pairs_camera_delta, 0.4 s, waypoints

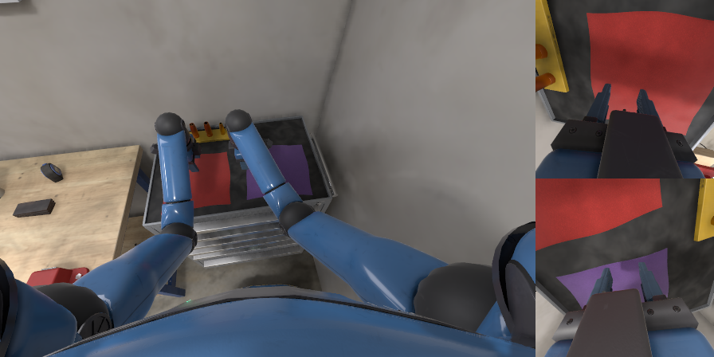R -87 -71 802, -1 40 92, -6 -92 40, 49. L -278 -61 797, -1 40 92, 5 92 -40, 48. Base. Camera 1656, 0 -54 -84

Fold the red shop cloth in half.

R: position x=-5 y=+2 z=-5 rotation rx=+0.3 ry=+0.3 rz=-0.2 | L: position x=-4 y=+3 z=-4 rotation rx=+0.3 ry=+0.3 rz=-0.2 | base forward=-35 left=+29 turn_left=+6.1
